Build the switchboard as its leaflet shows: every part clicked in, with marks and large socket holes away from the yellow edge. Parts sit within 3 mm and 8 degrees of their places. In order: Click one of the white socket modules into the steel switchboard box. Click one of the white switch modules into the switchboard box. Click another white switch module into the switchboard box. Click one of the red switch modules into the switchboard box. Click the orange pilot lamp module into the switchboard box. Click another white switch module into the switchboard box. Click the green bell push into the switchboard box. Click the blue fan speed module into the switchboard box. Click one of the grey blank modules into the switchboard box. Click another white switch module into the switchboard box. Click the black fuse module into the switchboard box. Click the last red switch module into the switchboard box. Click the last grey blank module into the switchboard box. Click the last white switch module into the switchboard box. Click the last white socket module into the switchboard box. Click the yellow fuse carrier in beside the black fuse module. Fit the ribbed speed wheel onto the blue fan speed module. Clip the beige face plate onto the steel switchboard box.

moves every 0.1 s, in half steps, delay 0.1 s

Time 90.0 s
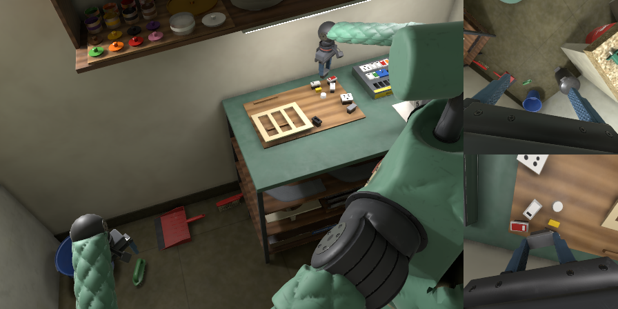C549 R584788614500600500437500422045e673695527 L386749361500600500435500424110e433706243

R625496508500452498500
R623496508500452500500
R623496508500452500500
R619496508500454500500
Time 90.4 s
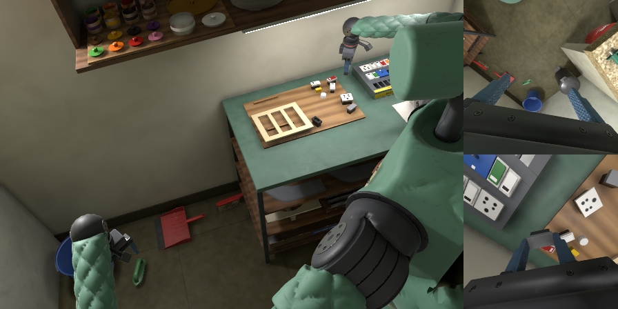C549 R611788616499600500470500405045e686684523 L386749361500600500435500424110e433706244

R623496508500454498500
R618496506500456500500
R619496508500460500500
R617498509502464500500
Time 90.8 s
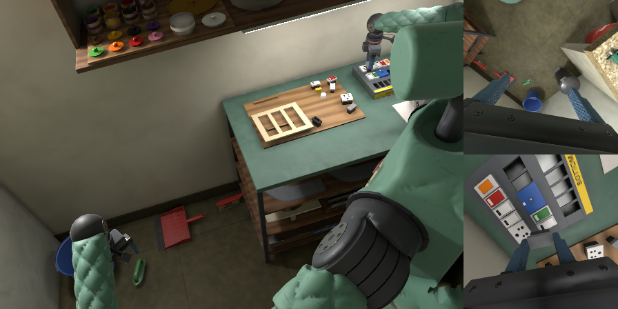C549 R638788619500600500504500400045e694674519 L386749361500600500435500424110e433706244

R598506505502470500500
R576512504500476498500
R546518502500486498500
R516520497
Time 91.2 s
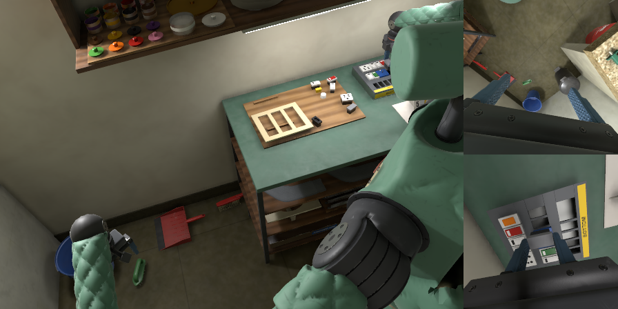C549 R658790621500600500525500403045e696672518 L386749361500600500435500424110e433706244

R504510496
R500498498
hold
R500494496500498500500
